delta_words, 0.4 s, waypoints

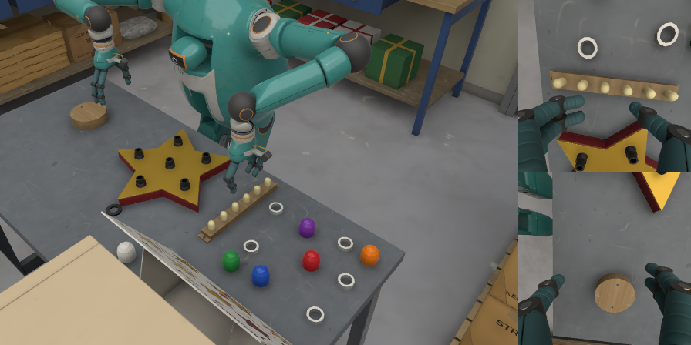R -452 804 1311, 0 100 0, -48 0 -88, 115, tips 0 -67 145, 12 65 147, -12 66 147. L -29 855 943, 1 100 0, -61 1 -79, 59, tips 0 43 143, 12 -33 133, -12 -33 133. Base. Camera 948, 1 66 75, 100 -1 0

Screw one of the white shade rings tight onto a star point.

R open 1t500500500i500500500m500500499 L right 79 down 18 near 16 ccw 11 close 9t500490488i500501497m500501498 B500500500
